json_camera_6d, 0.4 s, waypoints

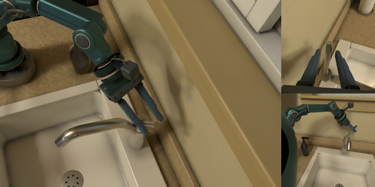R 23 66 593, 53 76 38, -73 64 -24, 35. Camera 795, 11 -49 -86
{"arm": {"position": [0.023, 0.066, 0.593], "rotation": [0.425, 0.149, -0.893, -0.733, 0.636, -0.242], "gripper": 0.035}}

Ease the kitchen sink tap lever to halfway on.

{"arm": {"position": [0.030, 0.076, 0.598], "rotation": [0.425, 0.149, -0.893, -0.732, 0.636, -0.242], "gripper": 0.026}}
